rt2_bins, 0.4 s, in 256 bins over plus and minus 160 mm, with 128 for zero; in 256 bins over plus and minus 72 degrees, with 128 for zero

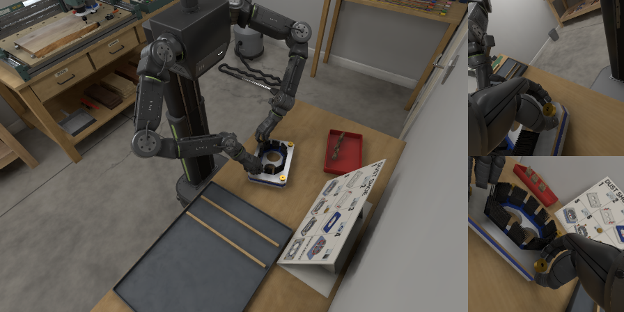R 436 -168 905, 0 -1 -100, 91 42 0, 29, tips 12 19 104, 20 61 105, 5 60 105, -8 34 55, -18 34 48. L 373 18 903, 0 1 -100, 34 94 1, 29, tips 13 -18 105, 20 -60 105, 5 -60 105, -8 -34 55, -19 -33 47. Base. Camera 831 -752 1873, -40 48 -78, 80 59 -5

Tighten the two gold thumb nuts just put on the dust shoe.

0 129 128 126 128 128 128 197 128 131 128 128 122 128 129 123 128 128 128 128 129 127 129 128 127 126 127 128 129 199 128 122 128 128 133 128 128 131 128 128 128 128 129 129 130 128 128 128
